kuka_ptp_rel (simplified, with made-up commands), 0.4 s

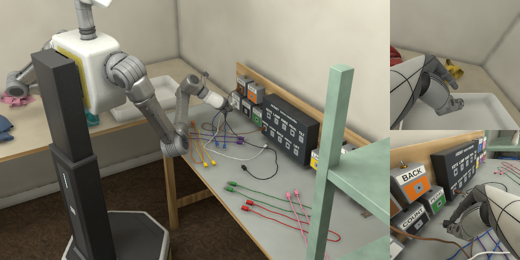R joints 17 14 -35 108 -32 -107 130, 601 -232 923, 63 1 -77, 0 -100 -1, 1, tips 16 38 134, 19 62 136, 7 49 67, -11 47 59. L joints -39 46 -13 140 -38 -57 151, 381 420 981, 83 -22 -50, -26 -97 0, 12, tips 15 -30 134, 17 -71 136, 7 -47 80, -11 -44 71. Torso joints 791. Base. Camera -676 -1547 1916, 54 67 -52, 76 -65 -4

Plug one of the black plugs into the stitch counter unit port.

R: PTP_REL {A1 8.10, A2 -7.96, A3 3.67, A4 -20.55, A5 -2.68, A6 -1.62, A7 11.30}
R: GRIP(0.0)
R: SET_thumb({thumb_x 0.5, thumb_y 1.9, thumb_z -0.9})
R: SET_index({index_x 0.9, index_y -1.6, index_z -1.5})
R: SET_middle({middle_x 0.0, middle_y -1.1, middle_z 1.0})
L: PTP_REL {A1 -0.04, A2 -0.03, A3 -0.03, A4 0.09, A5 -0.08, A6 -0.05, A7 -0.03}
